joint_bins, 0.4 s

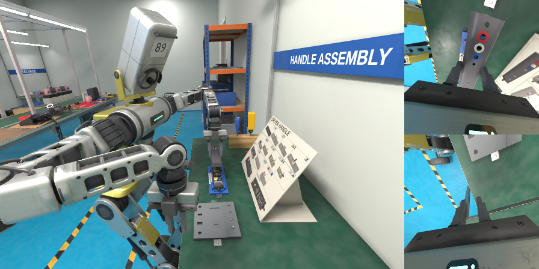R joints 120 86 -116 133 -86 91 -50, 300 -320 140, 0 0 -100, 99 13 0, 23. L joints 103 66 -111 139 88 -66 -4, 305 173 101, 6 -23 -97, 97 25 0, 43. Torso joints 337. Base. Camera 466 -655 524, -25 90 -35, 97 25 -4

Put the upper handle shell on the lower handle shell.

129 128 128 128 129 129 128 53 109 73 129 107 106 142 168 77 127 128 128 128
